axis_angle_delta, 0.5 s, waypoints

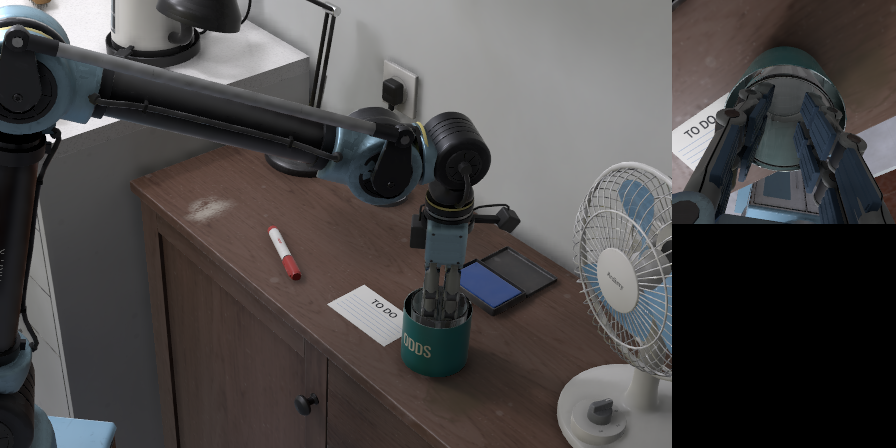R 850 195 891, -1 0 -100, 0 -100 0, 35. Camera 822 -1035 1866, -8 82 -57, 99 11 2

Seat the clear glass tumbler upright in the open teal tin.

position: 0.0 0.0 -0.1; rotation: 0.04 1.00 0.02 0.1; gripper: 1.4
